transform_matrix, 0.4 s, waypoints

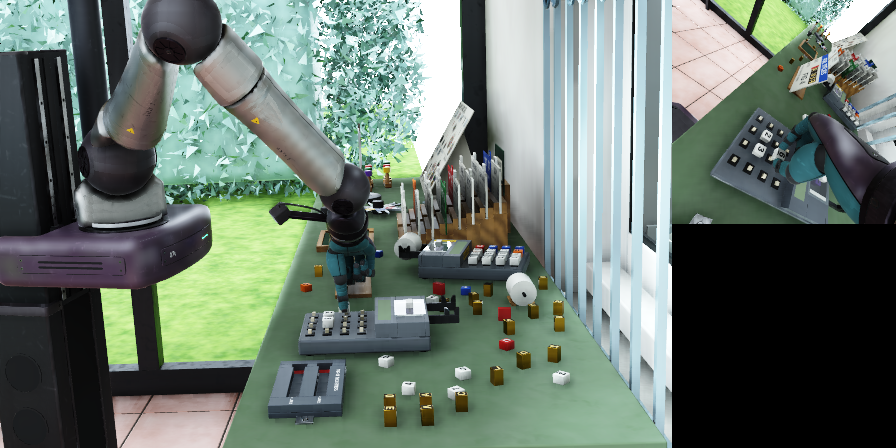R 382 116 75, 0 0 -100, -22 98 0, 4, tips 15 34 124, 16 63 125, 6 44 66, -10 42 59, -21 41 53. Base. Camera 754 -1246 501, -26 94 -21, 97 26 -5
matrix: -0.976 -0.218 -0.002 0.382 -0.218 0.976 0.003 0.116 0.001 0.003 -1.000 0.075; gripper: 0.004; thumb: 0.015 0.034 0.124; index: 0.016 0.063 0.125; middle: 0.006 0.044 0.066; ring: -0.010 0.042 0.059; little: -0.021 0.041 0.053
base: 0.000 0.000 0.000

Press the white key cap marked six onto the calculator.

matrix: -0.981 -0.192 -0.003 0.382 -0.192 0.981 0.003 0.116 0.002 0.003 -1.000 0.055; gripper: 0.000; thumb: 0.015 0.041 0.122; index: 0.017 0.055 0.123; middle: 0.006 0.045 0.064; ring: -0.010 0.043 0.057; little: -0.021 0.041 0.052
base: 0.000 0.001 0.000
